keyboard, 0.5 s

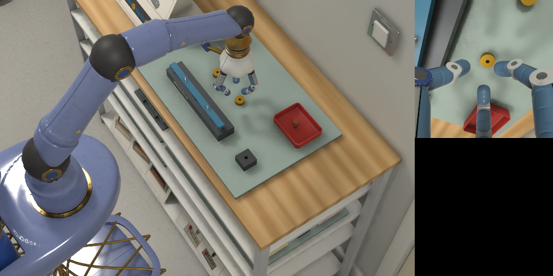R 38 1469 1057, -1 100 -2, 86 1 51, 32, tips 0 -27 146, 20 11 145, -19 11 145. Base. Camera 2412, -2 85 52, 100 3 0

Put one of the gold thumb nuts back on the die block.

> d9 f29 e1 z7 index -1 1 1 middle -1 0 0
